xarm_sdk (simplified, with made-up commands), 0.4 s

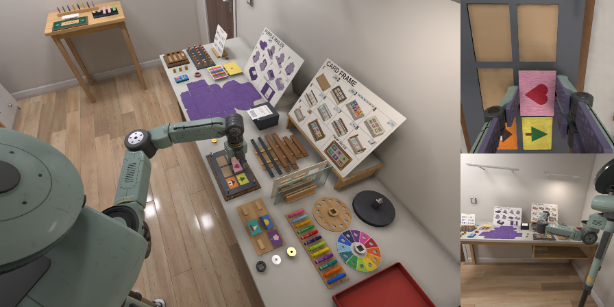R 730 -117 39, 0 -1 -100, 73 -68 0, 39. Base. Camera 140 -405 920, 56 30 -77, 43 -90 -4
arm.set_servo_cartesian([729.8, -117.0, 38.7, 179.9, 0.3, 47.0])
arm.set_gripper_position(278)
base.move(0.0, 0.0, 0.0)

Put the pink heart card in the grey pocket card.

arm.set_servo_cartesian([729.6, -117.9, 34.5, 179.9, 0.3, 47.0])
arm.set_gripper_position(251)
